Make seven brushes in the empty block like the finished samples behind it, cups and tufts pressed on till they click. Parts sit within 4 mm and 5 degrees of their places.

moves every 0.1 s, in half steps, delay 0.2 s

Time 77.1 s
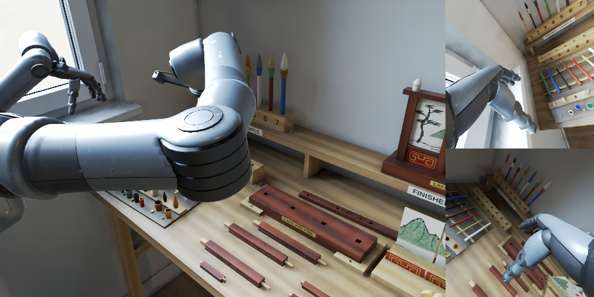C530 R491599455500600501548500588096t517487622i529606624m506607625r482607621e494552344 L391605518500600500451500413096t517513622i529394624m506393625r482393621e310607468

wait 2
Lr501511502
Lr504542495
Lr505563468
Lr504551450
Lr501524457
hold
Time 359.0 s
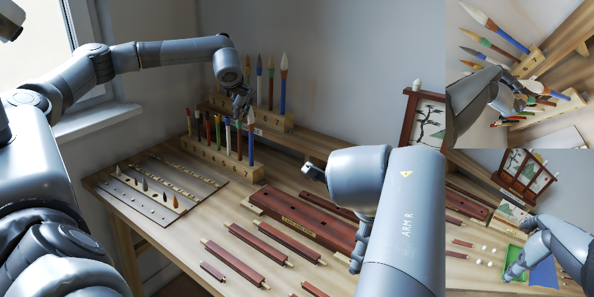C530 R560611362500600501587499550096t517487622i529606623m506607625r482607621e505565268 L507622522476595517443500418009t515466622i525440625m506442624r486457556e416565486

L495526504t501500500i500501500m500501500
L497518505t500501500i500499500m500499500
L498510503t500501500i500498500m500498500
L499502502i500498500m500498500
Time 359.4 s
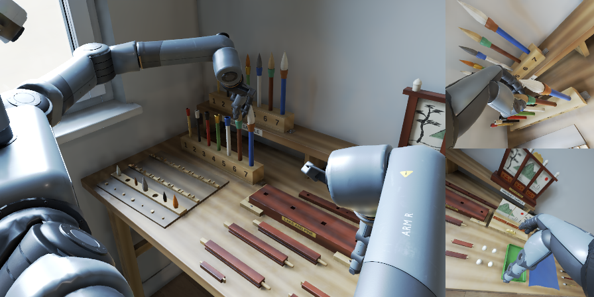C530 R560612363500600501587500550096t517487622i529606623m506607625r482607621e505565268 L506622522474595516443499418012t515469623i525440625m506441624r486457556e416565486

L498492499t500501500i500498500m500498500
L499492497t501505500i501494500m500493500r500501504
Lt502505500m500492500r500501505
Lt502503500i500497499m500496500r500500506
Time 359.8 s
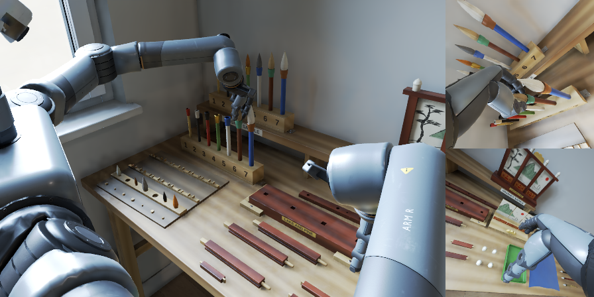C530 R560612363500600500587500550096t517487622i529606623m506607625r482607621e505565268 L506623523473595515443497418017t515470623i525436625m506438624r486457556e416564486

Lr500501506
Lt500499501i500501500
Lm500500501r500501503
Lr500501502
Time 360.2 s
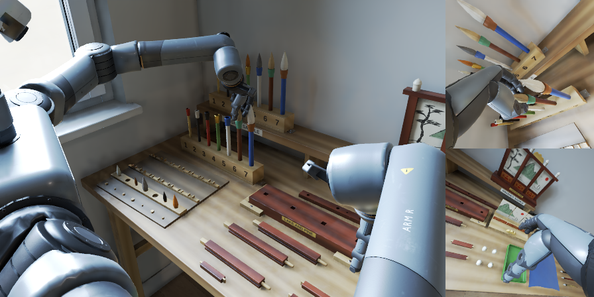C530 R560612363500600500587500550096t517487622i529606623m506607625r482607621e505565268 L506622523473595515443497418025t517474623i525432624m506433624r487459564e416564486

L500496500
L500476500r500500501
L497448501
L494420498
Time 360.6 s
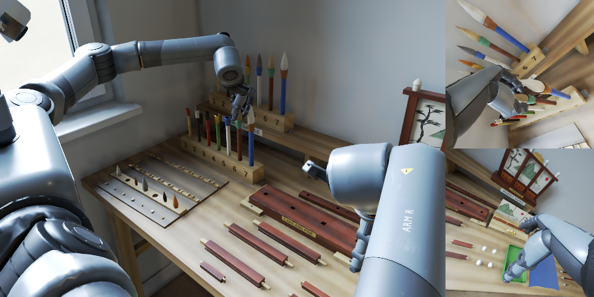C530 R560612363500600500587500550096t517487622i529606623m506607625r482607621e505565268 L506622523473595515443497418024t516473624i525433625m506433625r487460567e416564486

L486410496t500499500m500501500
L459442485502498501500t501494499i500503500m500503499r500500499
L428490474502496501500t500498500i500502500m500502500r500500499
L413530472499494502500r500501500
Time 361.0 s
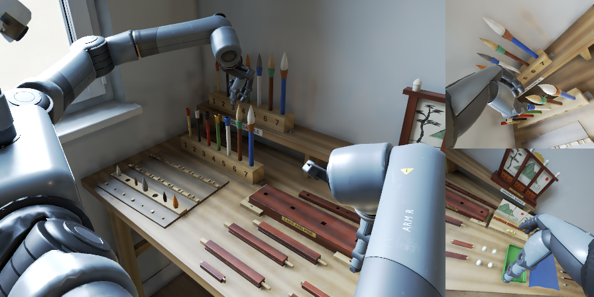C530 R560612363500600501587500550096t517487622i529606623m506607625r482607621e505565268 L504605522474595515443498418023t517473624i525433625m506433625r487460567e412558486

L413552472499494502500r500500501
L416564471501494503500t500501500
L418566472501494503500
L418564472499494502500
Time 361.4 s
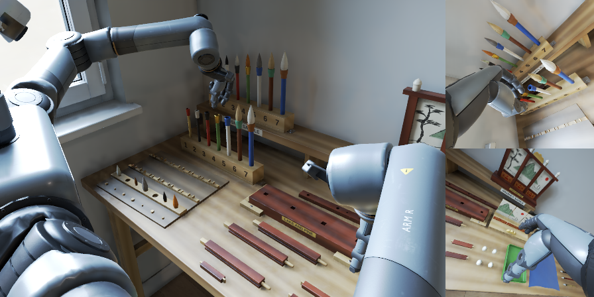C530 R560612363500600500587500550096t517487622i529606623m506607625r482607621e505565268 L486612516472595515447498415020t517471624i525435625m506435625r487460567e395556486

L418562472500494500500
L416562471500494500500
L416562471501494503500
L418562472501494503500
